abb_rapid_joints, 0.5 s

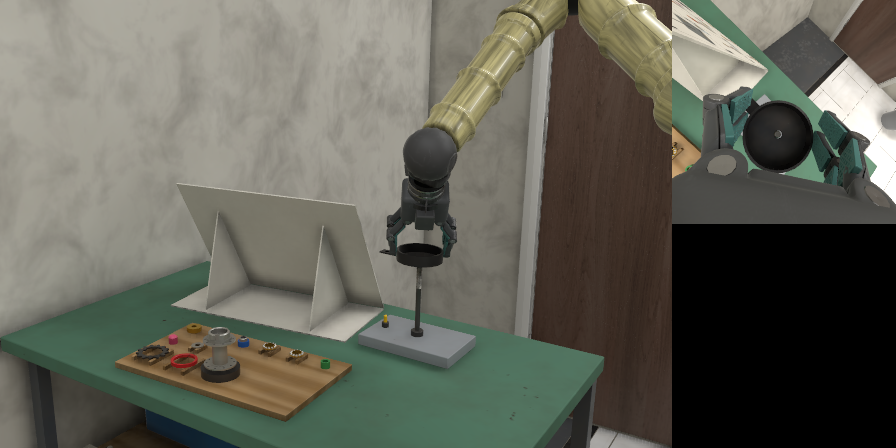R joints 156 57 6 134 -103 -82 -30, 503 -508 203, 1 -57 -82, -100 2 -2, 85. Torso joints 693. Base. Camera 602 861 614, 4 -96 -27, -100 -4 0
MoveAbsJ [155.9,56.6,5.8,134.1,-102.6,-82.4,-30.2], vmax, fine, tool0;
g_MoveTo 85.0;
Set_torso [693.2];
Set_base [0.0,0.0,0.0];

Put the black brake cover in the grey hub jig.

MoveAbsJ [152.3,56.8,6.5,133.8,-104.8,-81.3,-28.3], vmax, fine, tool0;
g_MoveTo 79.0;
Set_base [0.1,0.0,0.0];
